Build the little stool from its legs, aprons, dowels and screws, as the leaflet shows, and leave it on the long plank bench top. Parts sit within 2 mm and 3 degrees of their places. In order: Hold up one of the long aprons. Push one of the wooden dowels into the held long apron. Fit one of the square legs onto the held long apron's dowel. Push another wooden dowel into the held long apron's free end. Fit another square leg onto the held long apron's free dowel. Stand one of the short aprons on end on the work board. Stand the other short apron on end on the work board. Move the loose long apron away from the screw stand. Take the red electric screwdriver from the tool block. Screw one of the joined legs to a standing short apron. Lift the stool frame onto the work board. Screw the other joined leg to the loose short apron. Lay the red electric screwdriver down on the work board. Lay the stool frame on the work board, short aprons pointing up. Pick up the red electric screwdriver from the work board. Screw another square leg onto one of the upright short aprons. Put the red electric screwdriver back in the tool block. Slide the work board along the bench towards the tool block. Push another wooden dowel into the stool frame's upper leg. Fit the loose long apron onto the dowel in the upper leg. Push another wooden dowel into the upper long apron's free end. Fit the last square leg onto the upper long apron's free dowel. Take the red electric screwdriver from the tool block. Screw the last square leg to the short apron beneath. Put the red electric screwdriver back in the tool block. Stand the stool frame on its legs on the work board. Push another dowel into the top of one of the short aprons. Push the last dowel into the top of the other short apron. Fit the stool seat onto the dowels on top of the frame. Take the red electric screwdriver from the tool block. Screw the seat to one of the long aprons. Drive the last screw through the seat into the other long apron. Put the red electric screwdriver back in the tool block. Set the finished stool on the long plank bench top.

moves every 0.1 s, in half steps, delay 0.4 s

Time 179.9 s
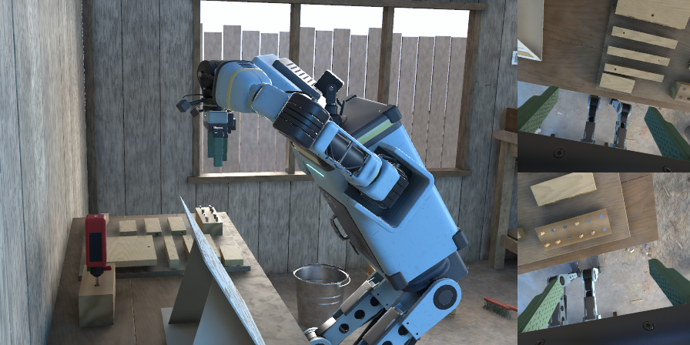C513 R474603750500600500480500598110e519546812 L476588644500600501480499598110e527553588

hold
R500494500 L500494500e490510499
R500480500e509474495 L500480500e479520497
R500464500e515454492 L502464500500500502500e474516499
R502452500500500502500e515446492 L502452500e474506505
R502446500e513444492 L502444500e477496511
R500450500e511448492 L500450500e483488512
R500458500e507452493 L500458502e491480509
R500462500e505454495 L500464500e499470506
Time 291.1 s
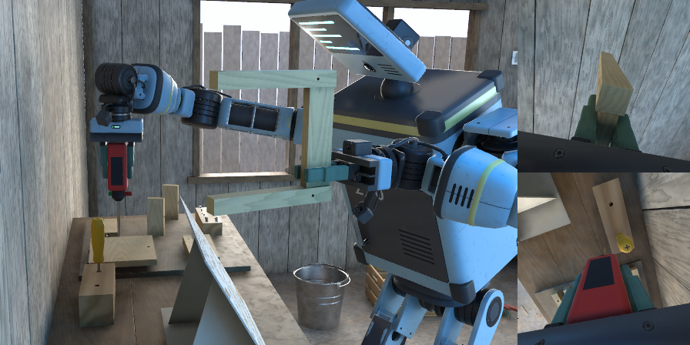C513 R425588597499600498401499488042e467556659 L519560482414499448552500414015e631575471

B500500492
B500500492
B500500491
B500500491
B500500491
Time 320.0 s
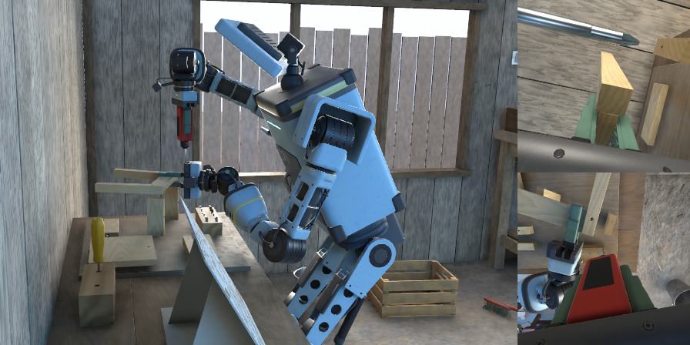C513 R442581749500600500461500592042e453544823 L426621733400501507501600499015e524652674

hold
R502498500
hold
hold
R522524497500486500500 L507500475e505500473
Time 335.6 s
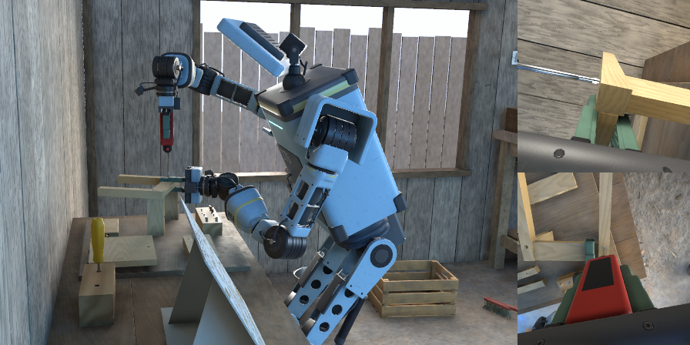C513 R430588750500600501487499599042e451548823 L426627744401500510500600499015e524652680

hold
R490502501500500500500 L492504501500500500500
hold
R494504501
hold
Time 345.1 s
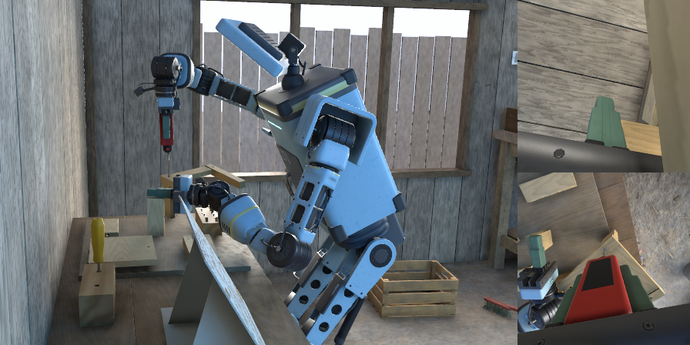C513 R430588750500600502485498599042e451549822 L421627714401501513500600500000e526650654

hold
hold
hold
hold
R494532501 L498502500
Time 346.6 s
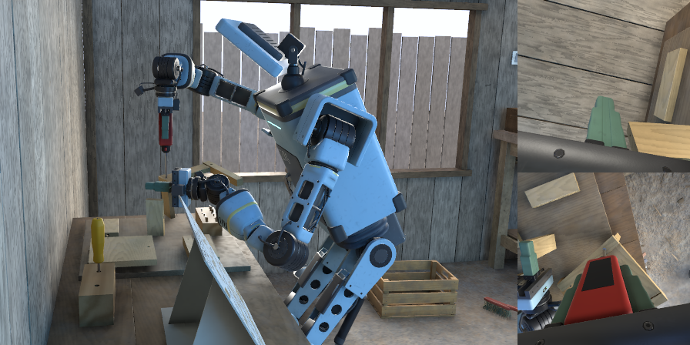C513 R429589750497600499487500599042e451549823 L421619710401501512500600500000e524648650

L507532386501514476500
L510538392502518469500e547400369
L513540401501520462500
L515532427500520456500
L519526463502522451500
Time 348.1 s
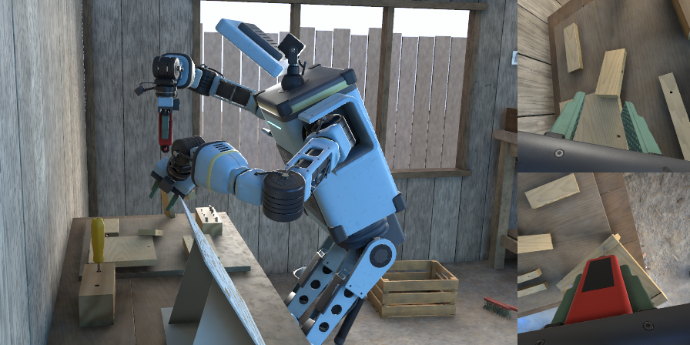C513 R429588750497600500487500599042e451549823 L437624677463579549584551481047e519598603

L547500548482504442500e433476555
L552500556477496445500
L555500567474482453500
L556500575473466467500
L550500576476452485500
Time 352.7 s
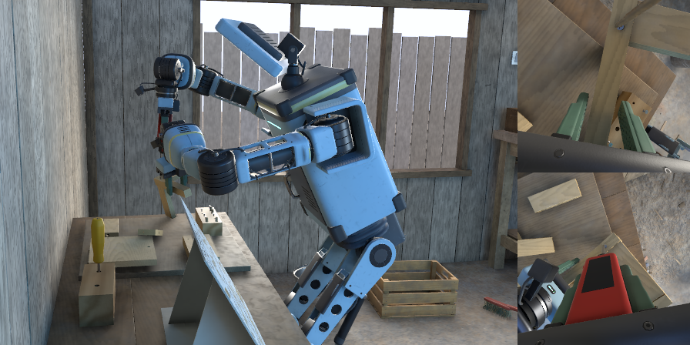C513 R428589750494600499487501599042e451549824 L440630735498590543578475557032e478594645

hold
hold
hold
R504514501503500492500
R500502500501500496500
R500486500500500498500
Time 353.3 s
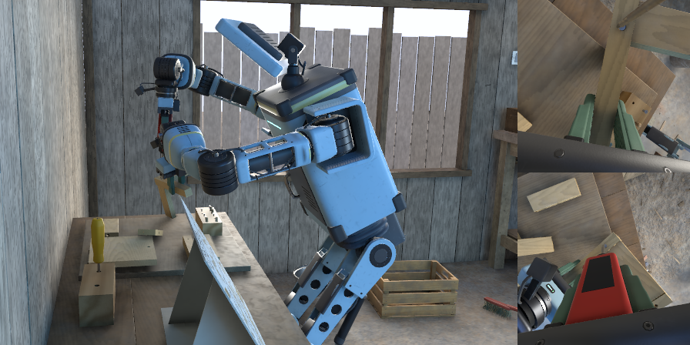C513 R428589750495600499487500599042e451549824 L440630735498590543578475557023e479594645

R500468500
R498448500
R498440498 L500498500
R499438496500498502500 L500480500
R503442494500494502500e514456486 L498460500500502500500
R508456487500486500500e516454484 L495456495500516502500
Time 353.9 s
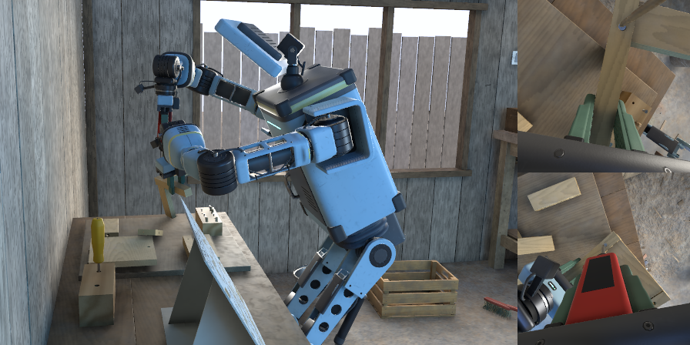C513 R428586750496600499487500599042e451548823 L440630735498590543579475556023e478594645

R511470478502480498500e510470481 L494466489499530506500
R513484474502476498500 L490480483497540508500
R512494472502474498500 L487492481495544509500
R513500474500474498500 L487500480495544507500
R515502474500474498500 L487500480495546509500
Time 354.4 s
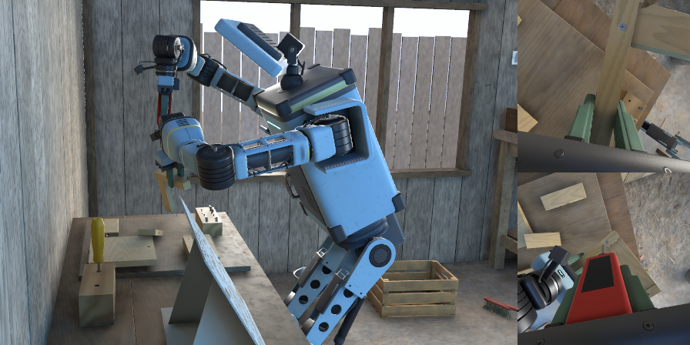C513 R429571748495600499482500598042e454538819 L440624735499591542581476553023e477591646

R515504474502474500500 L485498480497546508500e495484509
R514504472502474500500 L487498481497546506500
R515502474502474498500 L487498480497546506500
R515504474502474498500 L487500480499546506500
R513504474500474498500 L487500480501546504500
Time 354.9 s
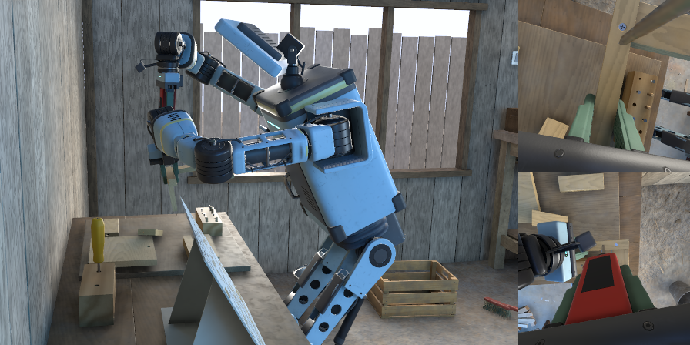C513 R433570741497600499457500590042e453537812 L436622729508593535598486512023e476586649

R514504472500474498500 L487500480501548504500
R515502474502474498500 L487498480501548504500
R515502474502474500500 L487496480500546502500
R513502474500474500500 L487498481502546502500
R515502474500474498500 L487498481502548502500
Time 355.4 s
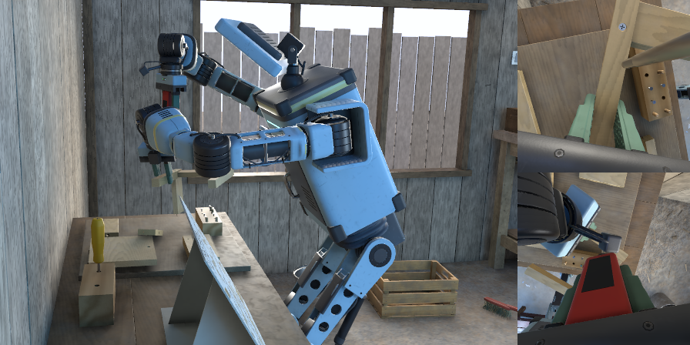C513 R436571734498600500438499579042e452538807 L433621724516594529596492474023e474584652

R515502474502474498500e501498474 L487498480502548500500
R514504472502474498500e502496471 L487498480504548499500
R514502472502474498500 L487498480506546499500e493482521
R515502474500474498500 L487498480504546497500
R513502476500476500500 L487496481504542497500e497480525
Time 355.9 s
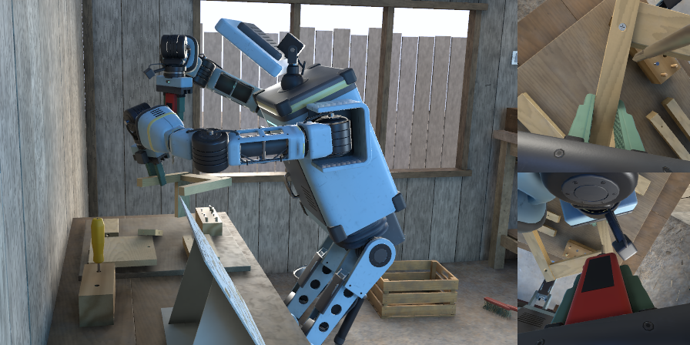C513 R440572727499600501421499561042e451539800 L429621719524595521575495434023e473582657

R511504478502478500500 L490500485504534499500e494478519
R508500485502486500500 L495498491502520500500
L499498496
hold
L500498500498500498500
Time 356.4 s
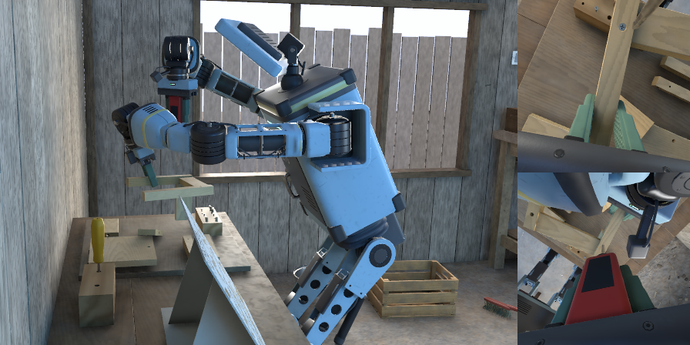C513 R443573720500600502409500541042e451539793 L426621714532594513540498408023e471578663

hold
hold
hold
hold
R502498502 L502498500
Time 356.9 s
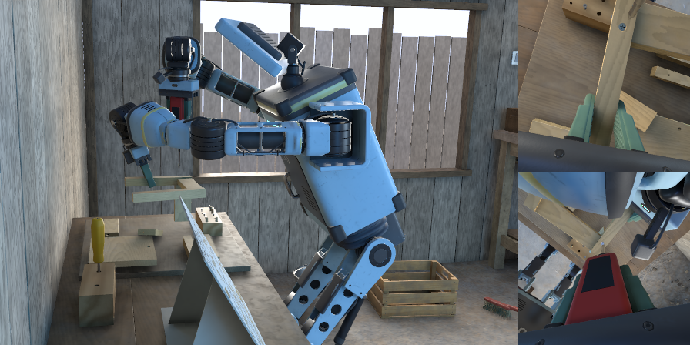C513 R444574718500600503406499535042e451539790 L425621712533594510532499405023e471576664

R504496501 L504498499
R504496499
hold
hold
hold
B500498500
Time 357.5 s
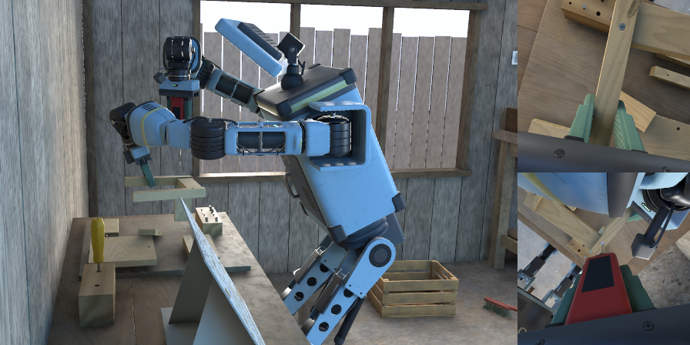C513 R445573718500600503406499535042e451539791 L425621712533594510532499405023e471576664

B500493500
B500485500
L501498504 B500478500
B500473500
R501498504 B499469500
B499467500
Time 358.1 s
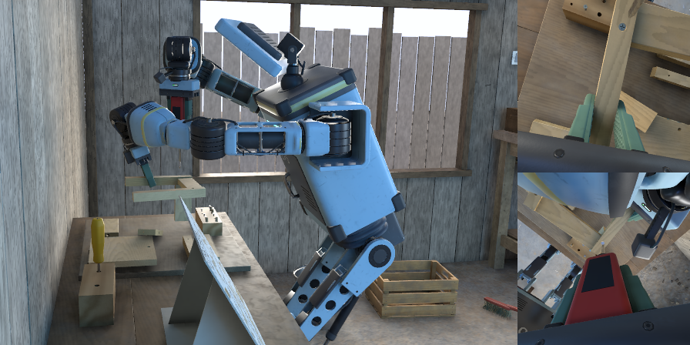C513 R445573719500600503406499535042e451539791 L425621713533594510532499405023e471576665

B500466500
B500468500
B500471500
B499475500
B499481500
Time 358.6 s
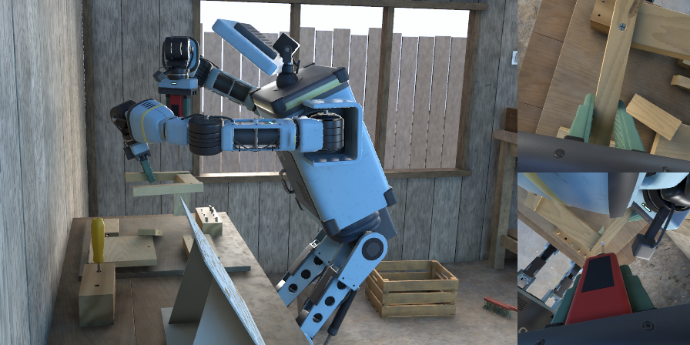C513 R441573735500600503406499535042e448539806 L422621729533594510532499405023e468576679

B500488500
hold
hold
hold
hold
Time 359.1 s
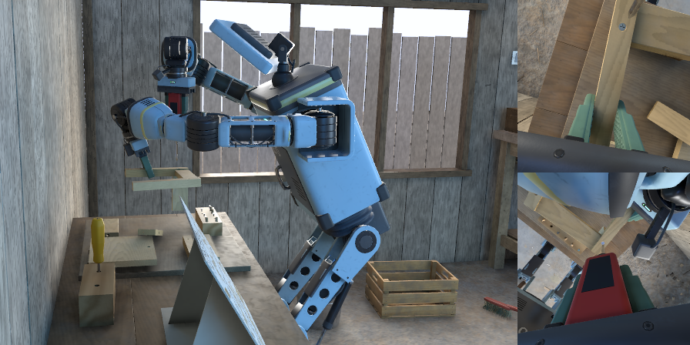C513 R439573749500600503406499535042e445539820 L419621743533594510532499405023e465576694

hold
hold
hold
hold
hold
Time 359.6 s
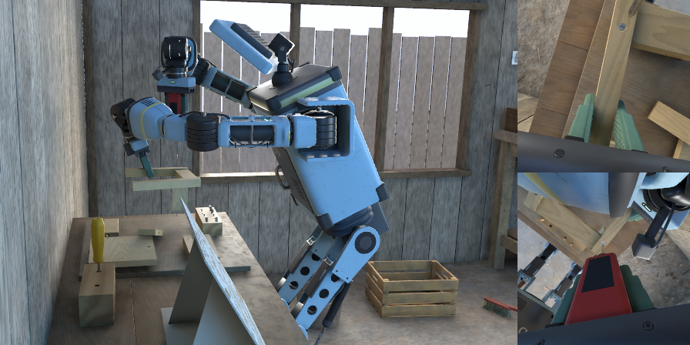C513 R439573748500600503406499535042e444539821 L419621743533594510532499405023e465576695

R500508502 L500516502502500498500
R500518502 L501534504
R500524502 L501538504504500497500
R502522502 L500530502
R502522502500498500500 L500524500
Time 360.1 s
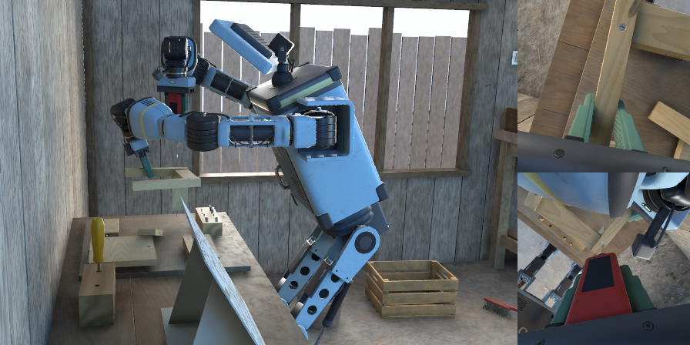C513 R438573749500600503406499535042e444539821 L419621743533594510532499405023e465576695

R502520502 L502518500
R503522504 L502508502
R501520504 L500504500
R500510502
hold
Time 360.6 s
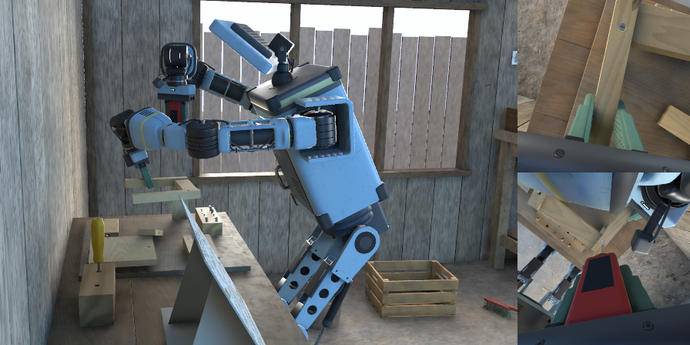C513 R439580749500600503406499534042e443542823 L419630744534593513531501405023e465581695

hold
R500498500
R500500500
R500506500500500498500
R498510500
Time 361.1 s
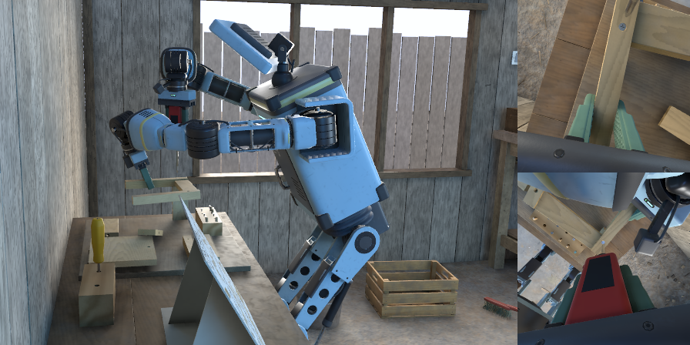C513 R439584750500600503406499534042e442545824 L419630744535593513531501405023e465581695

R498510500
R500508500
R500504500
hold
hold
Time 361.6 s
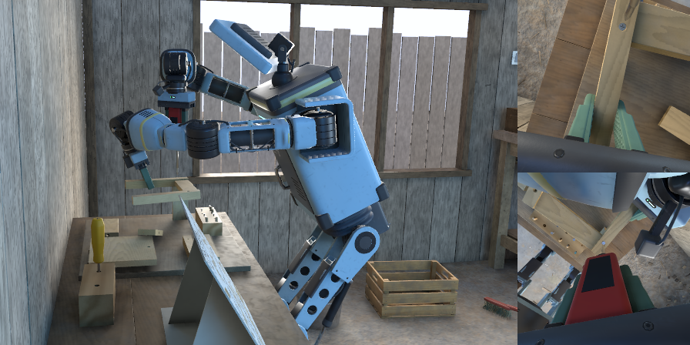C513 R438585750501600503406500534042e442546824 L419630744535593513531501405023e465581695

hold
hold
R502502500
R502506500
R500508500
R500508500
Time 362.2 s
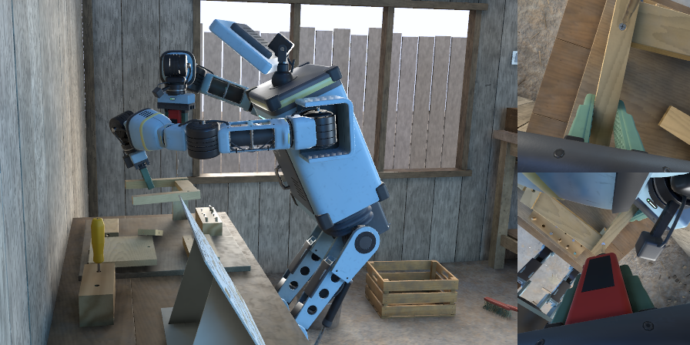C513 R438586750501600503406500534042e441546824 L419630744534593513531501405023e465581695

hold
hold
hold
hold
hold
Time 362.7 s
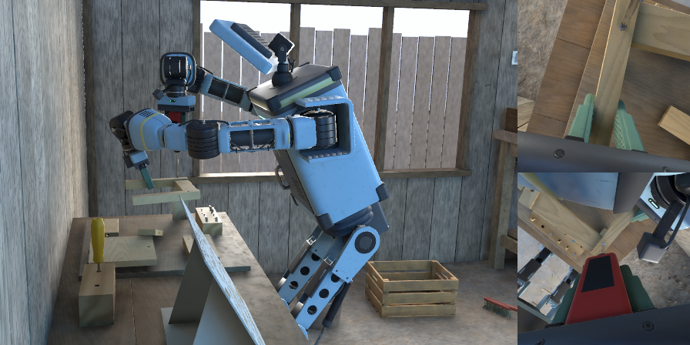C513 R439588750501600503406500534042e441547824 L419630744534593513531501405023e465581695

hold
hold
hold
R498508502
R500516502
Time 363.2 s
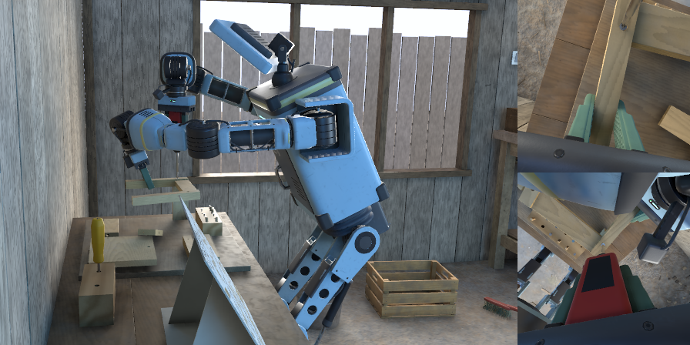C513 R439588749501600503406500534042e441547824 L419630744534593512531501405023e465581695

R498520502
R498526500 L500504500500498500500
R496526501
R496526503
R496526503502506500500
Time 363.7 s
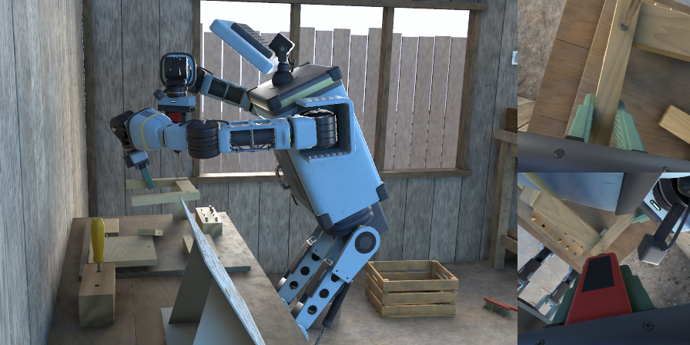C513 R439588750501600502405500533042e441548824 L419630744534593512530501405023e465581696

hold
hold
hold
hold
hold
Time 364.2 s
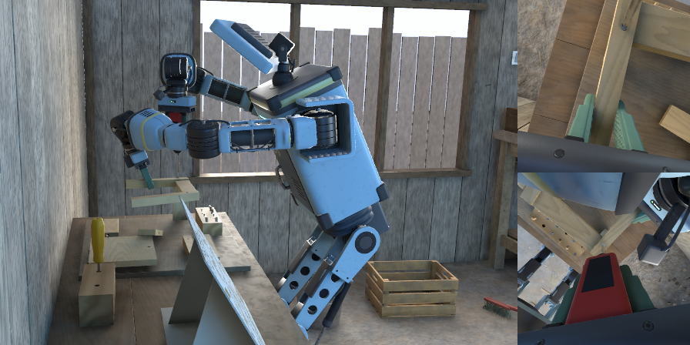C513 R439589750501600502405501532042e441548825 L419630744534593512530502405023e465581695

hold
hold
R498526500
hold
hold
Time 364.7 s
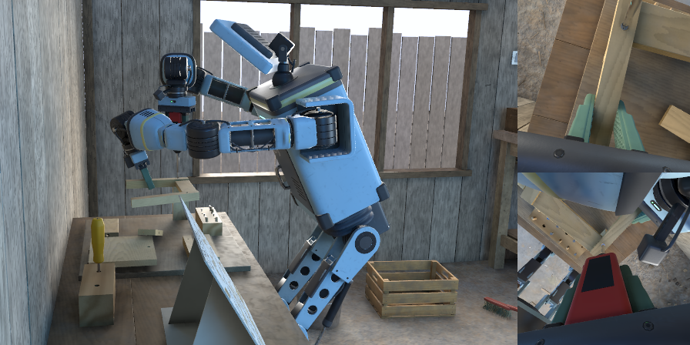C513 R439589749501600501406501533042e441548825 L419630744534593512530501405023e465582696

L498502500
hold
hold
hold
hold
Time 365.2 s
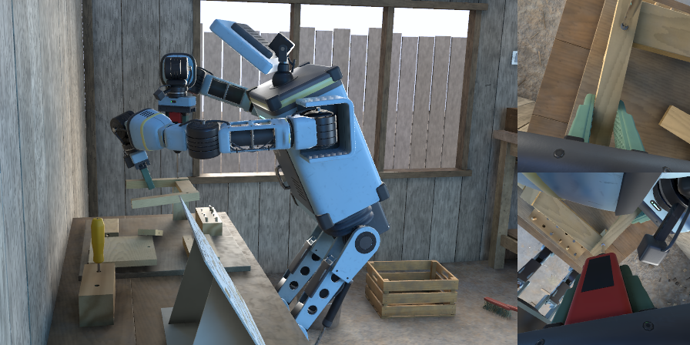C513 R439589749501600502406500533042e441548824 L419630744534593512530501405023e465582695

hold
hold
hold
R498530502
R498532500
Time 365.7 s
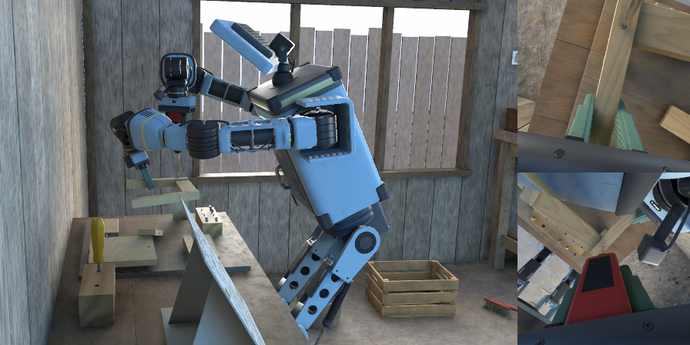C513 R439589749501600502406500533042e441548824 L419630744534593512530501405023e465582696

R496534501
hold
hold
hold
hold
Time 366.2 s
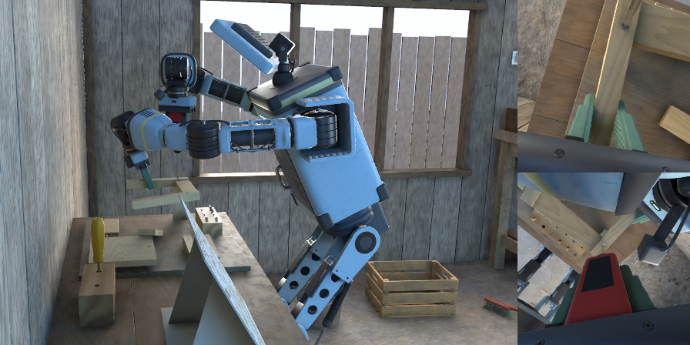C513 R439589749501600501406500533042e441548825 L419630744534593512530501405023e465582695

hold
hold
hold
hold
hold
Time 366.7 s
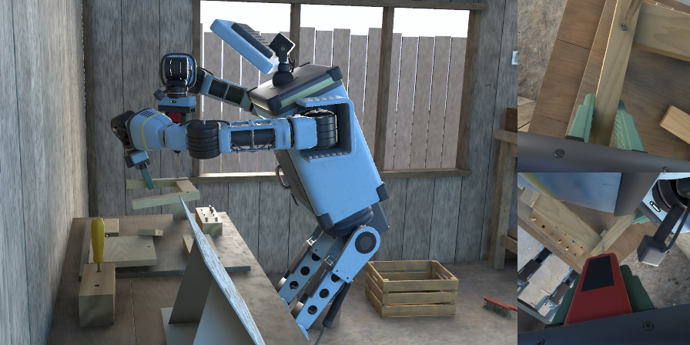C513 R439589749501600502406500533042e441548824 L419630744534593512530502405023e465582695

hold
R496500499500500500500 L498500498500500498500
hold
R498500500 L498500500
hold
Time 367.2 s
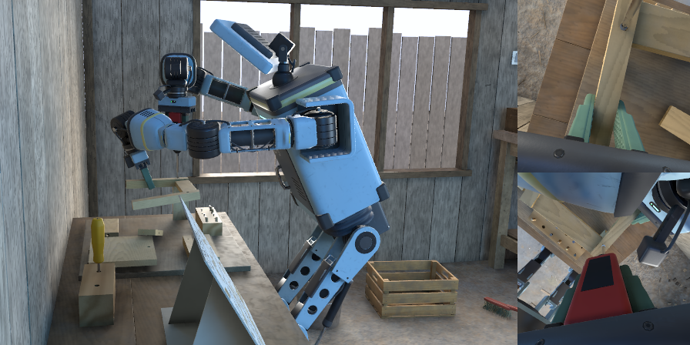C513 R439589749501600501406500533042e441548824 L419630744534593512531501405023e465582695

hold
hold
hold
hold
hold
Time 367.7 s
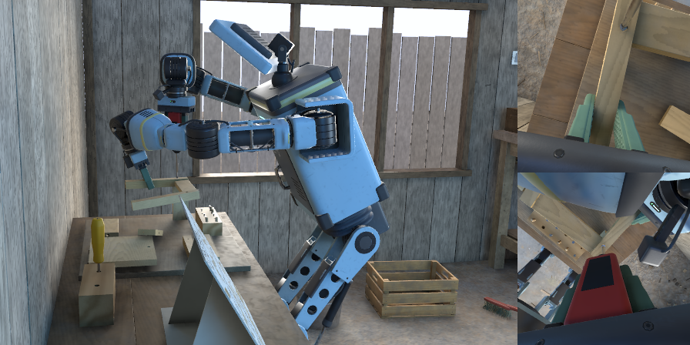C513 R438589749501600501406500533042e441548825 L419630744534593512530501405023e465581696

hold
hold
hold
hold
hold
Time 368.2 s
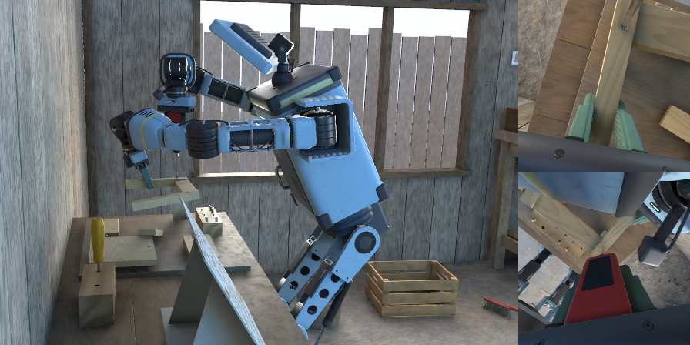C513 R438589749501600501406500533042e441548824 L419630744534593512530501405023e465581696

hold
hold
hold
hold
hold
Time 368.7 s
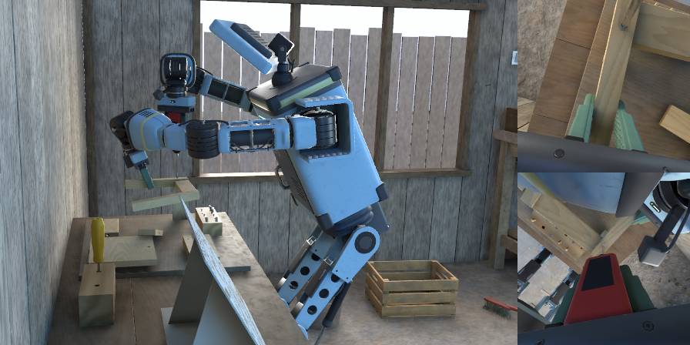C513 R438589749501600501406500533042e441548824 L419630744534593512530501405023e465581696

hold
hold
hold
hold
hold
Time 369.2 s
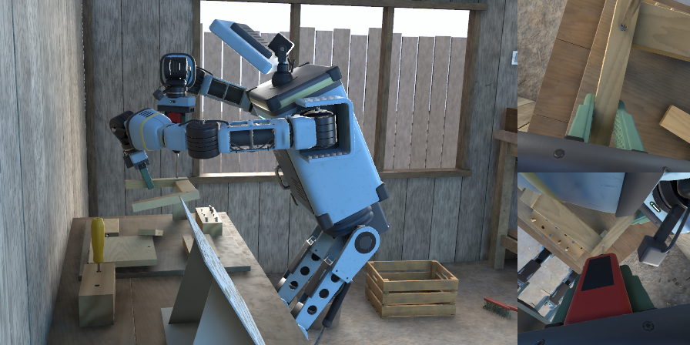C513 R438589749501600501406500533042e441548824 L419630744534593512530501405023e465581696

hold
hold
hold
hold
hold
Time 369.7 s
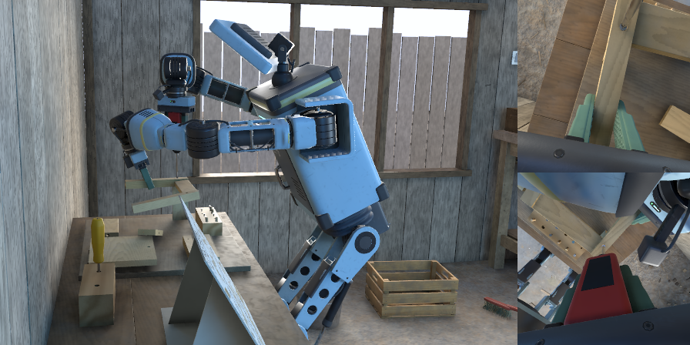C513 R438589749501600501406500533042e441548824 L419630744534593512530501405023e465581696

R500494500
R500488500
hold
hold
hold
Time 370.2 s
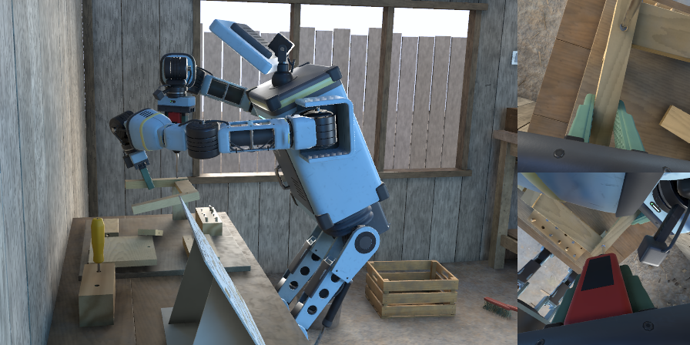C513 R438589749501600501406500533042e441548824 L419630744535593512530501405023e465581696

hold
hold
R500500500
R500502500
R500504500
